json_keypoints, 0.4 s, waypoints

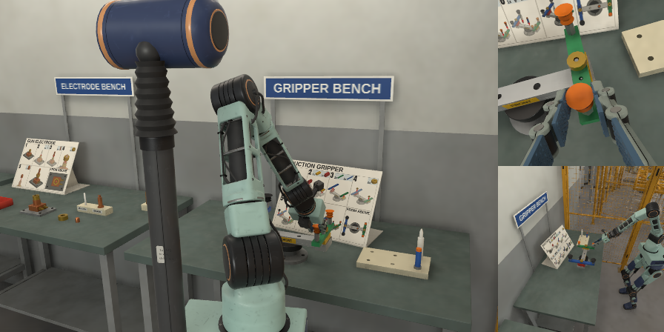R 604 -102 1014, 72 -16 -67, -23 -97 -2, 29. Base. Camera -766 -162 1581, 95 19 -25, 19 -98 -3
{"arm": {"points": [517.8, -83.4, 1094.5, 610.2, -78.4, 1014.2, 598.7, -126.1, 1013.0]}, "base": [0.0, 0.0, 0.000]}

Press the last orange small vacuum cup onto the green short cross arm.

{"arm": {"points": [517.5, -81.8, 1085.7, 608.2, -85.8, 1005.4, 600.2, -118.5, 1005.1]}, "base": [0.2, 0.8, 0.001]}
